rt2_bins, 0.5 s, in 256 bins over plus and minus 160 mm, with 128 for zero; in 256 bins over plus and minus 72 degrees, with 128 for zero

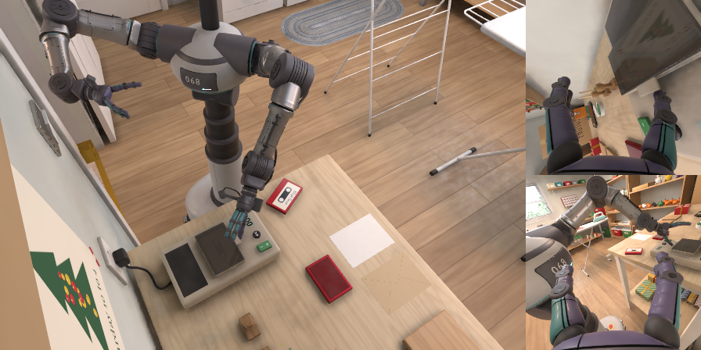R 289 -109 1091, -10 99 -7, 99 9 -14, 83, tips 0 -50 96, 8 49 97, -8 49 97. L 529 233 961, 88 -8 -47, -47 5 -88, 83, tips 0 50 96, 8 -49 97, -8 -49 97. Camera 865 380 1707, -57 -14 -81, -25 97 1

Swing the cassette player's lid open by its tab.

0 128 128 128 128 128 128 0 128 128 128 128 128 128 128 128 128 134 121 155 128 125 131 0 128 127 128 128 128 128 128 128 128
